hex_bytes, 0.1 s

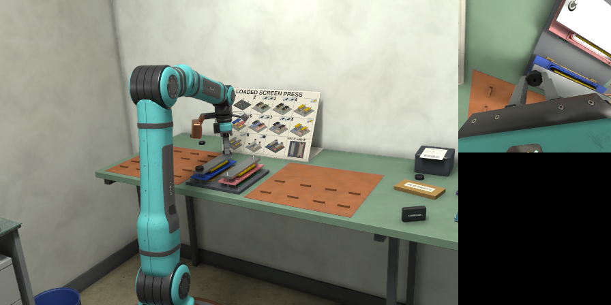R -52 604 1837, 0 100 0, 11 0 -99, 30. Base. Camera 683, -2 32 95, 100 7 0

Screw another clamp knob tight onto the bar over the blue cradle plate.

8008008008037FBAA6C6C800800800
